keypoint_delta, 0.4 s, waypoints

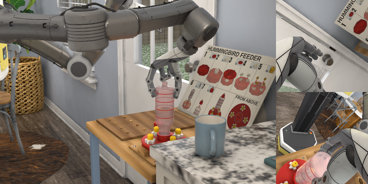R 77 315 1212, 0 100 0, -88 0 47, 50, tips 13 16 134, 26 82 135, 7 82 135, -11 47 60. L 34 196 1781, 12 95 30, -97 18 -18, 104, tips 9 10 133, 25 -112 135, 6 -113 135, -11 -113 131. Base. Camera 508, 0 25 97, 100 1 0

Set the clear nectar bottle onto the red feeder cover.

R500502499473501490527501510t501518497i499490498m500491498r500500500 L500500500501500500501500500 B500500500
